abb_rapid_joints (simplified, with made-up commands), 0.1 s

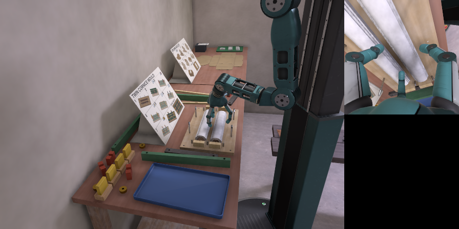R joints 46 -16 116 -25 -67 -140, 229 -216 63, 0 0 -100, -12 99 0, 90, tips 0 -53 153, 46 27 153, -46 27 153. Torso joints 829. Base. Camera 543 848 701, -7 -88 -47, -99 12 -8
MoveAbsJ [46.1,-16.4,115.7,-24.6,-67.2,-140.1], v10, fine, tool0;
g_MoveTo 89.9;
Set_thumb [0.0,-53.0,152.9];
Set_index [46.2,26.7,152.8];
Set_middle [-46.2,26.7,152.8];
Set_torso [829.4];
Set_base [0.0,0.0,0.0];

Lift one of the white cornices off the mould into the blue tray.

MoveAbsJ [46.1,-16.3,112.1,-25.3,-64.1,-138.6], v150, fine, tool0;
g_MoveTo 90.2;
Set_thumb [0.0,-52.8,152.9];
Set_index [46.4,27.1,152.8];
Set_middle [-46.5,27.1,152.8];
Set_base [-0.1,0.0,0.0];
